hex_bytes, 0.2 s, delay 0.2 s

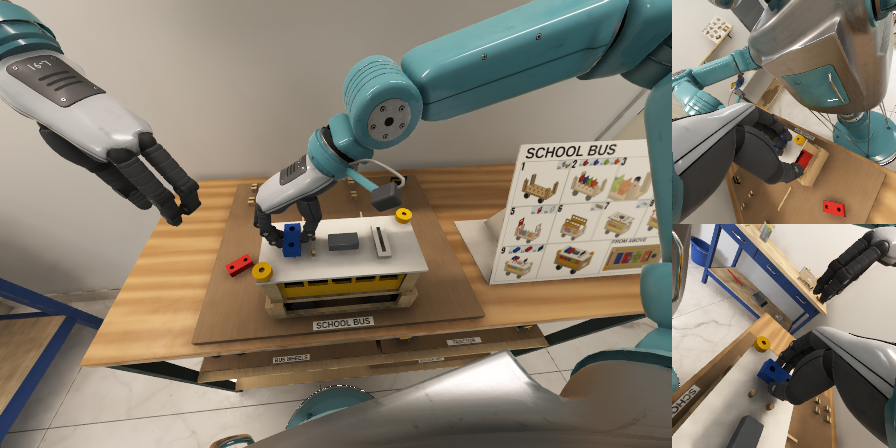R -70 284 213, -5 100 -2, -100 -5 -7, 21, tips 15 29 124, 24 65 125, 7 65 125. L -202 181 181, 0 100 0, -95 0 31, 37, tips 15 -21 125, 24 -73 126, 6 -73 125. Base. Head -16 50. Camera 484, 0 77 64, 100 0 0

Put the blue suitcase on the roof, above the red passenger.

8017FE84D800800800EEA8008008008008008008008008008008008008008008009C7800800800800800800800800800800800800800800
